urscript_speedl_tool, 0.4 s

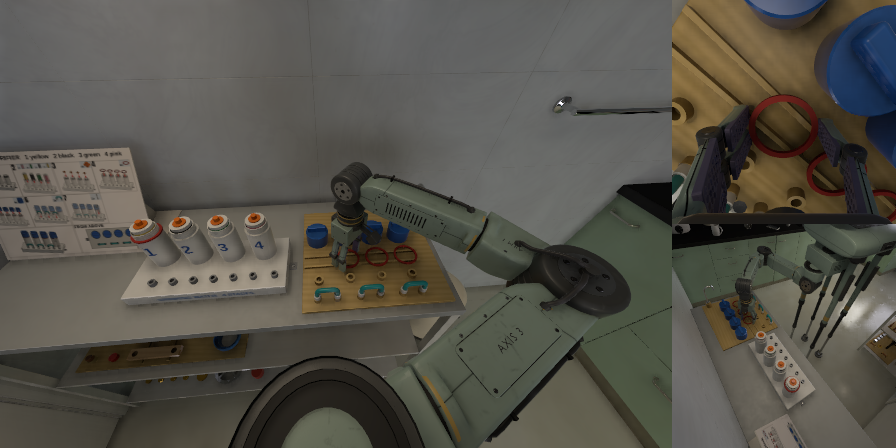R 33 514 389, 0 100 0, 64 0 76, 66. Base. Head -5 45. Camera 548, 0 71 71, 100 0 0

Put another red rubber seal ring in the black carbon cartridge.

speedl(in_tool([0.001, 0.000, -0.022, 0.00, 0.00, -0.01]), a=5)
rq_move(134)
set_base([0.000, 0.000, 0.000])
set_head([0.00, 0.00])
